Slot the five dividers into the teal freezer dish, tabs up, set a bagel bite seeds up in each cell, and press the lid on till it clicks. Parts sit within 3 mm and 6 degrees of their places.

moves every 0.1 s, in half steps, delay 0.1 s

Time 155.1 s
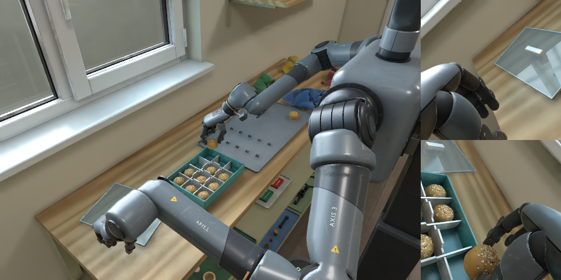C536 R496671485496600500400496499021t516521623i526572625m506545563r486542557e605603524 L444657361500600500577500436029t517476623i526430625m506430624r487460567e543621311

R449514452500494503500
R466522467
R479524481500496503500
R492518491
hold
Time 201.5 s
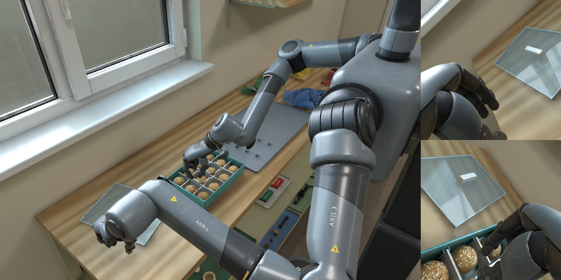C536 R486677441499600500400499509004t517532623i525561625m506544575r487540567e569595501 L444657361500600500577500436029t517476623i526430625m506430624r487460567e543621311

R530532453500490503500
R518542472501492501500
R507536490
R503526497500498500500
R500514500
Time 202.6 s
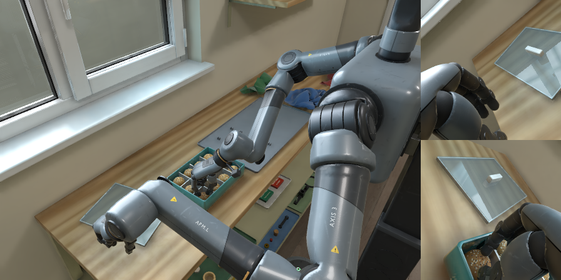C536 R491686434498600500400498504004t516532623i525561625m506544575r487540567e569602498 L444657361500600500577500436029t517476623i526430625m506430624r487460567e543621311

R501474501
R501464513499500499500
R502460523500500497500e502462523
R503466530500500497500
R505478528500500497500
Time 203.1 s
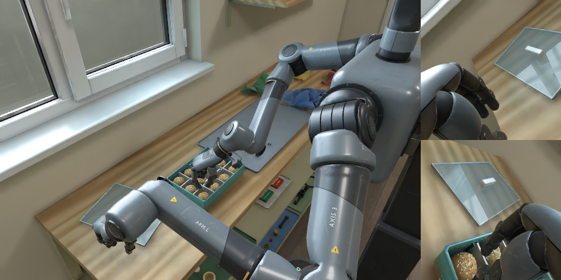C536 R491678437499600500400499503004t517532624i525561625m506544575r487540567e569595502 L444657361500600500577500436029t517476623i526430625m506430624r487460567e543621311

R502488517500500497500
hold
R500500500
hold
R497500503
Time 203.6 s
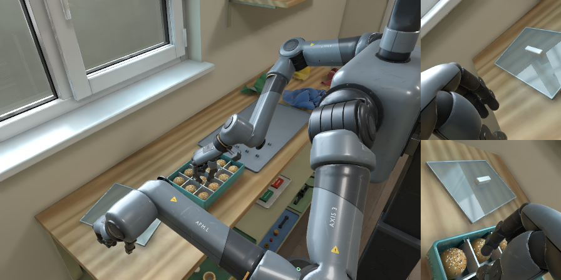C536 R492677440500600500400500503004t517532624i525561625m506544575r487540567e570594504 L444657361500600500577500436029t517476623i526430625m506430624r487460567e543621311

R480500514
R457500527500502503500
R435500539500502506500e490500487
R422502546e484498480
R422510546500502506500e481504474
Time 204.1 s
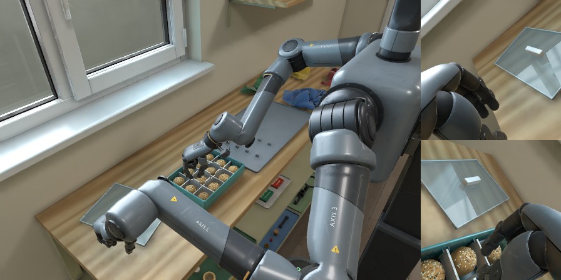C536 R481677446498600500400498504004t517532624i525561625m506544575r487540567e569594502 L444657361500600500577500436029t517476623i526430625m506430624r487460567e543621311

R432520542
R455532529
R478540515500500503500
R491536505
R499526501
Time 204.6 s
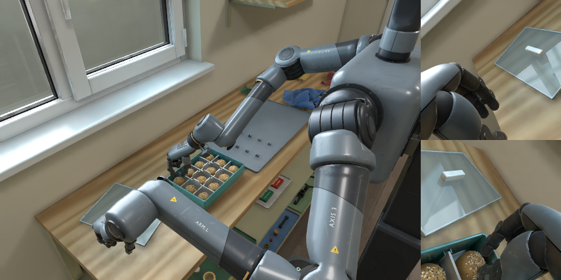C536 R468685454496600500400496505004t517532624i525561625m506544575r487540567e565599494 L444657361500600500577500436029t517476623i526430625m506430624r487460567e543621311

R500514497
R502506496
R502502493t499500499
R500502492
R502502493
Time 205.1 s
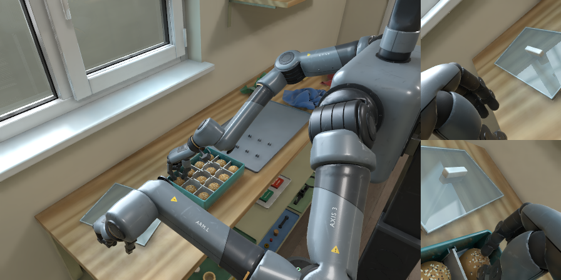C536 R468686453495600500400495505004t517532623i525561625m506544575r487540567e565601493 L444657361500600500577500436029t517476623i526430625m506430624r487460567e543621311

R502500496
R501488499
R500474500
R501464513500500497500
R504462524500500494500e499456520
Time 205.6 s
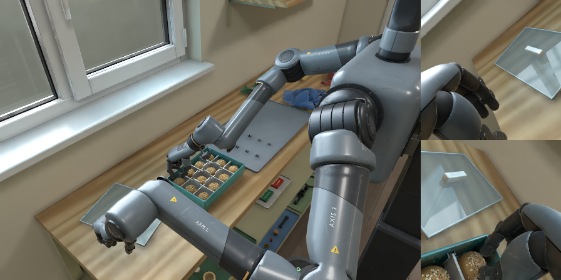C536 R468683452495600500400495505004t516532623i525561625m506544575r487540567e565600494 L444657361500600500577500436029t517476623i526430625m506430624r487460567e543621311

R503466530499500493500
R505476528500500494500
R505488517
hold
R500500500500500497500
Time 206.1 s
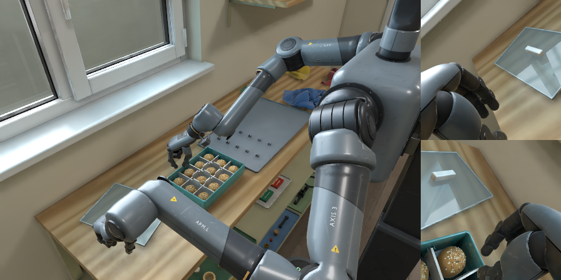C536 R469677459499600500400499505004t516532623i525561625m506544575r487540567e566591499 L444657361500600500577500436029t517476623i526430625m506430624r487460567e543621311

hold
hold
R515502510500496503500
R531506521500492506500
R537518528500490506500
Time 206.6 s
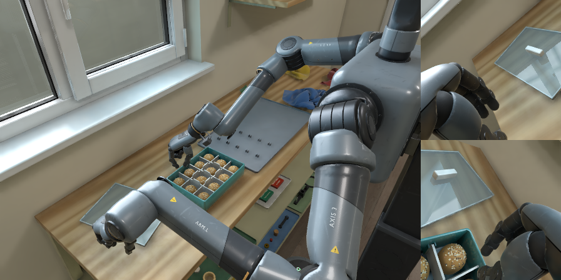C536 R472677461499600500400499503004t516532623i525561625m506544575r487540567e568592502 L444657361500600500577500436029t517476623i526430625m506430624r487460567e544621311

R533530526500488506500
R521536516500490506500
R510536504498494504500
R501528499
R500518500500498500500
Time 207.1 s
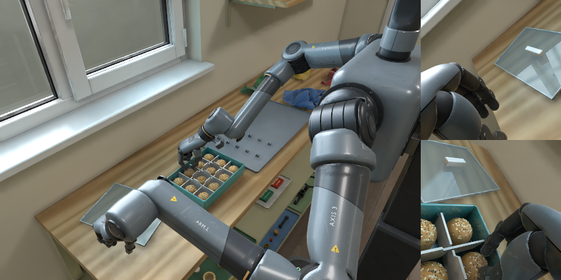C536 R477685464495600499400495496004t516532623i525561625m506544575r487540567e574597506 L444657362500600500577500436029t517476623i526430625m506430624r487460567e543621311

R501508499
R501502499
R500502497
R499502496t501500501
hold
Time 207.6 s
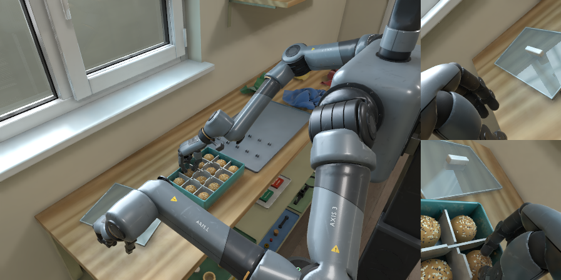C536 R477686464495600500400495495004t516532623i525561625m506544575r487540567e574599505 L444657361500600500577500436029t517476623i526430625m506430624r487460567e543621311

R500498497
R500488497e497486503
R500476500e496474507
R501464513500500497500
R502460523502500493500
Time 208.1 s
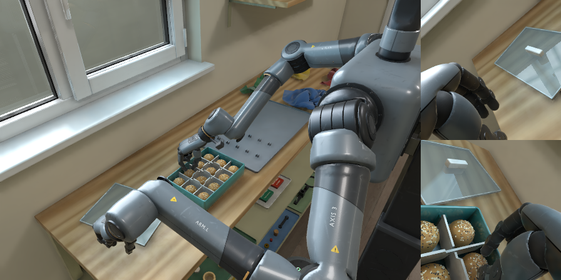C536 R477682464495600500400495495004t517532624i525561625m506544575r487540567e573594507 L444657361500600500577500436029t517476623i526430625m506430624r487460567e543621311

R502466528500500492500
R502476528
R501488518500500497500
hold
hold
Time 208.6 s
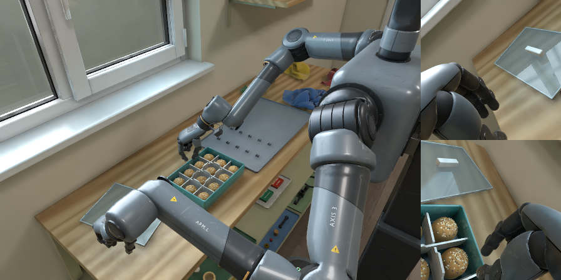C536 R477677469500600500400500495004t517532624i525561625m506544575r487540567e573587509 L444657361500600500577500436029t517476623i526430625m506430624r487460567e543621311

hold
R506474506500504500500 L495498521500492500500
R517450517500510500500 L490498542500482500500
R537446539500518500500 L487500551500474500500
R561458561499522499500e555462550 L490500551500466500500
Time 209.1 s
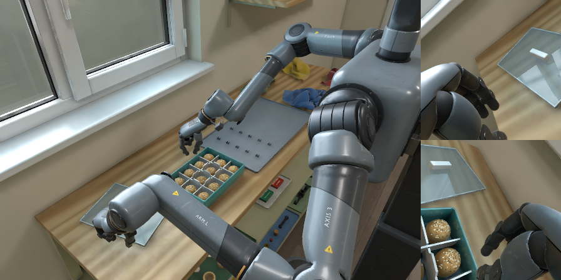C536 R481669473499600500400499502004t517532624i525561625m506544575r487540567e577582514 L442657368500600500584500446029t517476623i526430625m506430624r487460567e540623314

R574476573499524499500e568470551 L490498551500462500500
R580490578500526500500 L490498551499462501500
R581500580501528499500 L487500551499462501500
R581502580500528497500e578492536 L487500551500464500500
R583502579499526499500e583490532 L487500551500464500500
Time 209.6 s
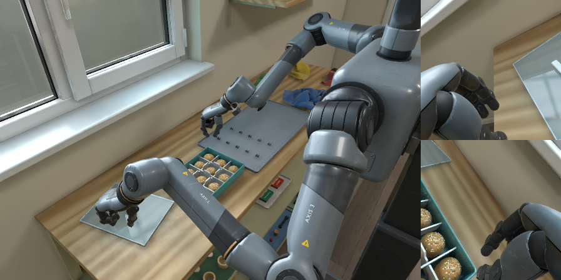C536 R500665492499600500403499524004t517532624i525561625m506544575r487540567e594579524 L439657380500600500597500475029t517476623i526430625m506430624r487460567e535628321

R586502576499526499500e586488526 L489502549500462500500
R589502573500526497500e584488519 L489500549500462500500
R590500572501526499500e587488514 L487498551500464500500
R592502567500528500500e588486508 L487500551499464501500
R595502562500528500500 L489500549500462500500
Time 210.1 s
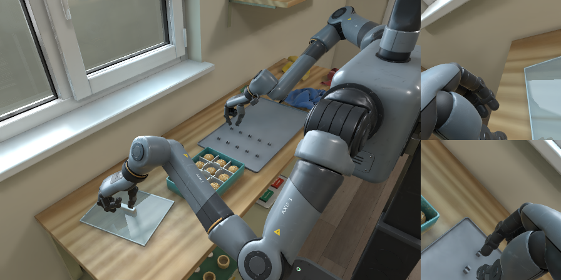C536 R525665514499600500413499549004t517532624i525561625m506544575r487540567e622575531 L435657395500600500599500513029t517476623i526430625m506430624r487460567e523635338

R596500561500526497500 L489500549500462500500
R599500558500524497500 L487500551500464500500
R600502554500516500500 L487502551500464500500
R601502551500506500500 L489504549500462500500
R603500548 L490508548499462501500
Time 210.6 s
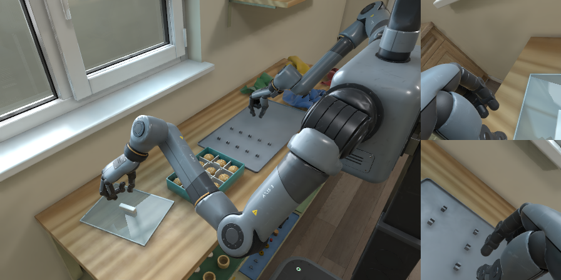C536 R552665529500600500423500564004t517532624i525561625m506544575r487540567e647570527 L432657408500600500588500547029t517476623i526430625m506430624r487460567e514637358

R604500545 L489514546499464501500
R605500544 L490524542500464500500
R605500544 L492532538500464500500
R602500541 L492538530500462500500
R598500539499500499500 L494544525500462500500
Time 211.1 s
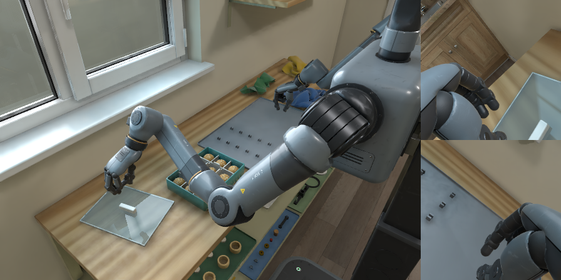C536 R577665540500600500423499563004t517532624i525561625m506544575r487540567e665563518 L429663418500600500570500572029t517476623i526430625m506430624r487460567e511636373

R585502535 L495548518500464500500
R571502529 L497548511500464500500
R556500524 L498544504500466500500
R543500517 L500538503500470500500
R522500509 L500524503
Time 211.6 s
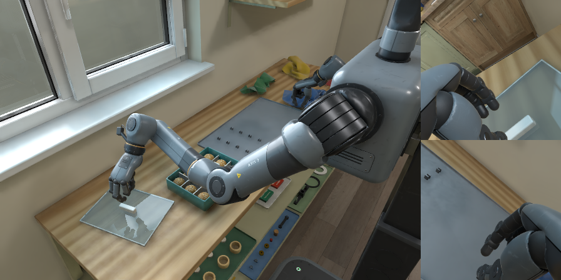C536 R596665548500600500423500563004t517532624i525561625m506544575r487540567e674556508 L428675421501600500542500591029t517476623i526430625m506430624r487460567e510633387

R508502503 L500508500500494503500
hold
L501500499500500500500
L500502500
L496520498
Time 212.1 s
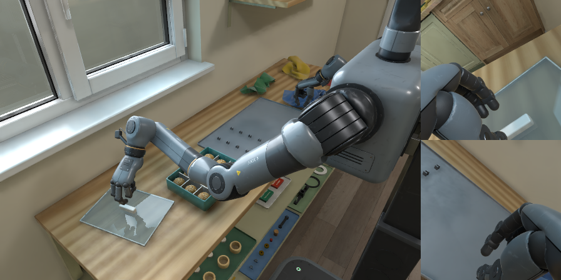C536 R598665549500600500423500563004t517532624i525561625m506544575r487540567e675556507 L428678422500600500537500593029t517476623i526430625m506430624r487460567e510633390

L492538497
L490550495
L492552497
L496546498
L497534500
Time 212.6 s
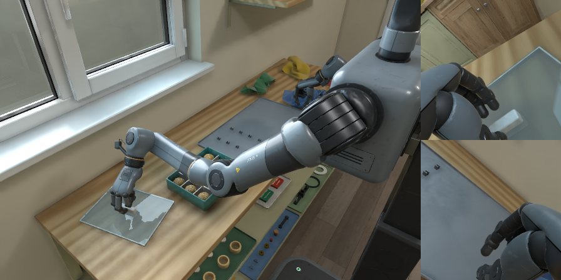C536 R598665549500600500423500563004t517532624i525561625m506544575r487540567e675556507 L427690421500600500537500593029t517476623i526430625m506430624r487460567e509632392

L500520500
hold
hold
hold
Lt500495500i499506500m500505500
hold
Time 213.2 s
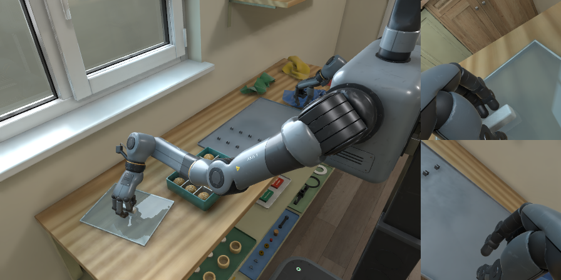C536 R598666549500600500423500563004t517532624i525561625m506544575r487540567e675556507 L427692421500600500537500593028t517475623i526431625m506431624r487460567e510632393

Li499506500
Lt500497500i499506499m500505500
Lt500497500i499506499
Lt500497500i499506500m500505500
Lt500497500i500499500m500505500
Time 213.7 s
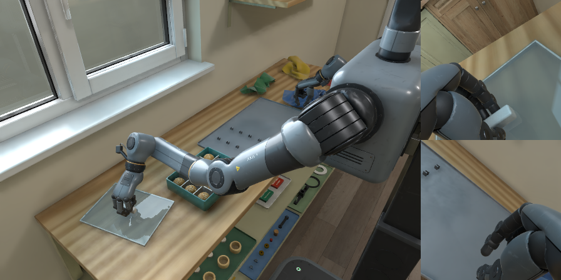C536 R598666549500600500423500563004t517532624i525561625m506544575r487540567e675556507 L426692421500600500537500593014t517470623i525439625m506438625r487460567e510632393

Lt500501500m500505500
Lt501488497i499507498m500505498r500500499
Lt503475491i499514496m500511494r500500497
Lt504465484i498519493m500515491
Li499517493r500500497
